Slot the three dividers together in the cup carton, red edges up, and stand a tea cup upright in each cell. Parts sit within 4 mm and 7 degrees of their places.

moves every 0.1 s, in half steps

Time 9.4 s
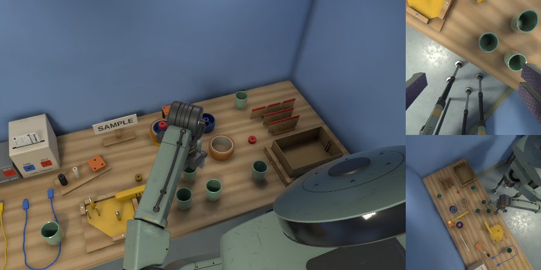C549 R488701385496600499560503580120e475669301

hold
Re491512505
Re478532515
Re469546525
Re477534521
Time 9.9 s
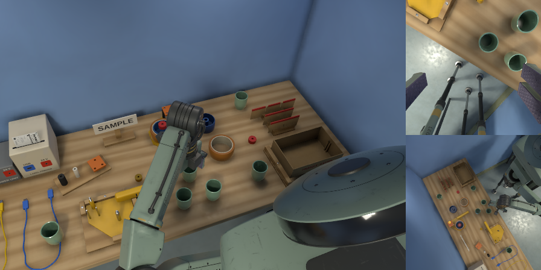C549 R488701385496600500560503580120e471674304

hold
hold
hold
hold
B502497500
B508489500
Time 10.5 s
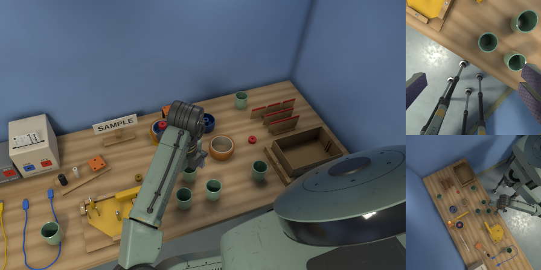C549 R489701386496600500560503580120e470676306

B515480500
B518476500
B515479500
B508488500
hold
